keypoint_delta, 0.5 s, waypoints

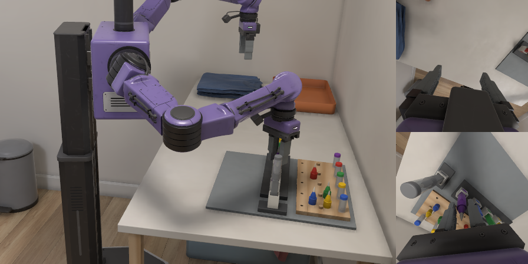R 251 573 1217, 0 100 0, -63 1 78, 29. L 199 404 1794, 0 100 0, 11 0 -99, 94. Base. Camera 1506, 1 38 92, 100 -4 0

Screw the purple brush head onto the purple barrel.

R499499499516500556485500447 L499500500 B500500500
